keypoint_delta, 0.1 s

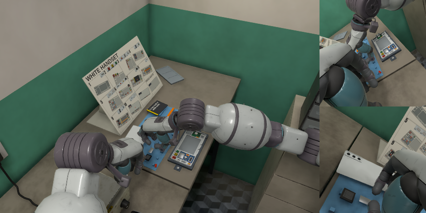R -25 757 640, -7 100 4, -84 -8 54, 4, tips 24 41 133, 27 75 135, 9 54 93. L -84 632 424, 0 100 0, -45 0 -89, 30, tips 21 -33 153, 30 -83 155, 6 -83 154. Base. Camera 786, 0 66 75, 100 0 0

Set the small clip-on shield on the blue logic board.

R497505497496500503504500498t500500500i500500500m500501500 L500501500t500500500i500500500m500500500 B500500500
